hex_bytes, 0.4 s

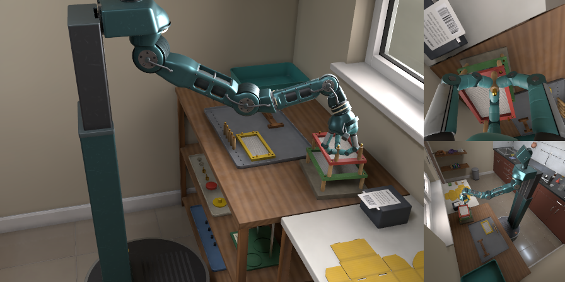R 423 878 1368, -2 100 1, -78 -2 62, 9, tips 0 -12 135, 11 6 135, -11 6 135. Base. Camera 1056, 0 52 85, 100 0 0

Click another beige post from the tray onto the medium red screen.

7F680676A800800800E8A8007638528C9878889738878888800800800
